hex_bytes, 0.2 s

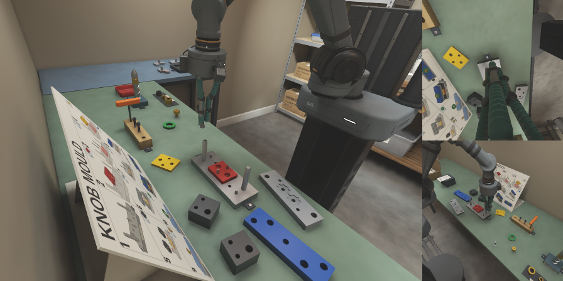R -2 310 596, -1 100 0, 42 0 91, 8. Base. Camera 1266, 4 55 83, 100 -7 0

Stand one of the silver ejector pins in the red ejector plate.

6766D076C800800800FFF800800800
